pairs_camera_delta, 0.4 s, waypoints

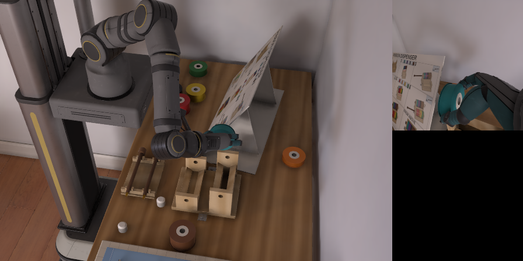R 67 17 1194, 13 -7 99, 99 9 -12, 62, tips 13 4 104, 17 78 105, 3 78 105. Base. Camera 1024, 0 -71 -70

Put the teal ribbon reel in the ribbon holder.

position x=+16 y=+25 z=+14 rotation rx=+4.8 ry=+0.9 rz=+2.0 grip=-15 thumb thumb_x=+2 thumb_y=+38 thumb_z=-8 index index_x=-1 index_y=-25 index_z=-2 middle middle_x=+1 middle_y=-14 middle_z=-2 | base forward=+0 left=+0 turn_left=+0.0
